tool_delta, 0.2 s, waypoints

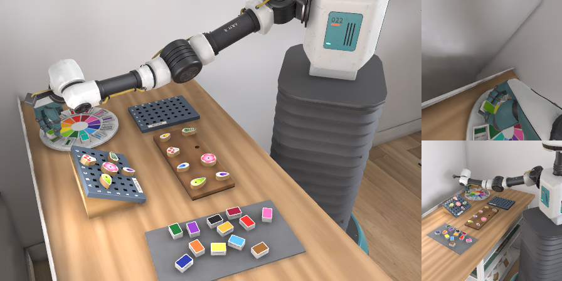R -453 656 957, 1 100 0, -83 0 56, 18, tips 15 30 124, 23 64 125, 6 63 125, -10 43 56, -22 42 51. Base. Camera 703, 1 58 81, 100 -1 0

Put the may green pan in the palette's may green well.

R501499507500500500485t499508498i500497499m500496499r500500500l500500500 B500500500
